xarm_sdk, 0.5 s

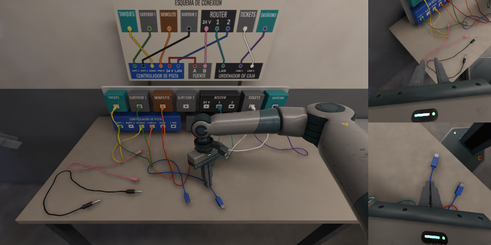R 497 -97 24, -22 -14 -96, -54 84 1, 3. L 504 554 245, 47 -33 -82, -57 -82 0, 29. Base. Head 0 36. Camera 140 1 590, 81 0 -59, 0 -100 0
right.set_servo_cartesian([497.0, -97.3, 24.1, 179.7, -15.3, -147.3])
right.set_gripper_position(19)
left.set_servo_cartesian([504.2, 554.1, 244.6, 180.0, -35.1, -34.8])
left.set_gripper_position(191)
base.move(0.0, 0.0, 0.0)
head.move(-0.1, 36.0)

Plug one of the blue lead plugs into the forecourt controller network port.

right.set_servo_cartesian([497.8, -100.7, 16.0, 179.7, -15.2, -147.3])
right.set_gripper_position(172)
left.set_servo_cartesian([504.1, 554.4, 244.5, 180.0, -35.1, -34.8])
